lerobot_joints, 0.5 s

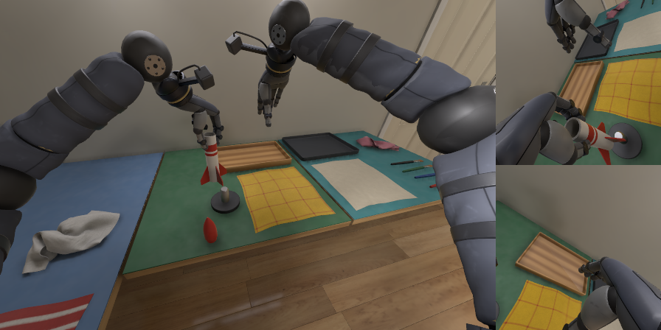R joints 120 23 -86 71 -97 89 -132, 627 -102 1077, 0 0 -100, 100 0 0, 96, tips 15 -12 123, 21 106 124, 4 106 125, -13 107 122, -28 104 102. L joints 102 28 -65 90 82 -88 29, 563 60 1028, 0 0 -100, -84 54 0, 26, tips 15 -26 124, 24 -67 125, 6 -68 125, -11 -43 56, -22 -42 50. Torso joints 491. Base. Head -5 33. Camera 139 -8 1223, 84 -7 -54, -9 -100 0
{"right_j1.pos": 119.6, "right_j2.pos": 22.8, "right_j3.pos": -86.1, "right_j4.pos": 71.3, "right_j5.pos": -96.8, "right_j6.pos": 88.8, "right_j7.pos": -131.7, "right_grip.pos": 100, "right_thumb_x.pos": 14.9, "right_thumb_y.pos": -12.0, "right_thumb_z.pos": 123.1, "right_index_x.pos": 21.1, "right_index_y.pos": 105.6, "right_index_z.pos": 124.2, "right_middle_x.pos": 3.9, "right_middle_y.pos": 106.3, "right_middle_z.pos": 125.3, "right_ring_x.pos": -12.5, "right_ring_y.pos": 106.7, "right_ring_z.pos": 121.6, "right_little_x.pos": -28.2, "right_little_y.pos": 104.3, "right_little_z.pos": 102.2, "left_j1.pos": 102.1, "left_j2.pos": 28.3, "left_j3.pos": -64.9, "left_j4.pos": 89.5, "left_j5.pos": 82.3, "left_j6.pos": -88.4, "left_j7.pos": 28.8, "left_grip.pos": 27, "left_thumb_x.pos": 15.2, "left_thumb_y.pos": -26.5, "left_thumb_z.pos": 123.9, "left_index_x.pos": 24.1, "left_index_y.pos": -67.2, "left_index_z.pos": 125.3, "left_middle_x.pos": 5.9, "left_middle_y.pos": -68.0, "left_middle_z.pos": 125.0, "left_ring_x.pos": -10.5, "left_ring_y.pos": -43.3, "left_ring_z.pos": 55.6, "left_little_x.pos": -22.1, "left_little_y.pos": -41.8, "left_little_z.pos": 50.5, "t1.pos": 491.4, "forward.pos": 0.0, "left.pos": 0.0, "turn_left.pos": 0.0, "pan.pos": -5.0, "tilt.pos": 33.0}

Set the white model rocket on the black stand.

{"right_j1.pos": 119.6, "right_j2.pos": 22.9, "right_j3.pos": -86.1, "right_j4.pos": 71.4, "right_j5.pos": -96.8, "right_j6.pos": 88.8, "right_j7.pos": -131.7, "right_grip.pos": 100, "right_thumb_x.pos": 14.9, "right_thumb_y.pos": -12.0, "right_thumb_z.pos": 123.1, "right_index_x.pos": 21.1, "right_index_y.pos": 105.6, "right_index_z.pos": 124.3, "right_middle_x.pos": 3.9, "right_middle_y.pos": 106.3, "right_middle_z.pos": 125.3, "right_ring_x.pos": -12.6, "right_ring_y.pos": 106.7, "right_ring_z.pos": 121.6, "right_little_x.pos": -28.2, "right_little_y.pos": 104.3, "right_little_z.pos": 102.2, "left_j1.pos": 101.5, "left_j2.pos": 25.7, "left_j3.pos": -66.0, "left_j4.pos": 91.9, "left_j5.pos": 80.0, "left_j6.pos": -88.1, "left_j7.pos": 34.4, "left_grip.pos": 12, "left_thumb_x.pos": 16.4, "left_thumb_y.pos": -46.5, "left_thumb_z.pos": 117.8, "left_index_x.pos": 22.6, "left_index_y.pos": -56.7, "left_index_z.pos": 121.8, "left_middle_x.pos": 5.8, "left_middle_y.pos": -57.9, "left_middle_z.pos": 120.7, "left_ring_x.pos": -10.8, "left_ring_y.pos": -43.7, "left_ring_z.pos": 55.4, "left_little_x.pos": -21.7, "left_little_y.pos": -41.8, "left_little_z.pos": 50.4, "t1.pos": 491.4, "forward.pos": -0.1, "left.pos": 0.0, "turn_left.pos": 0.0, "pan.pos": -5.0, "tilt.pos": 32.8}
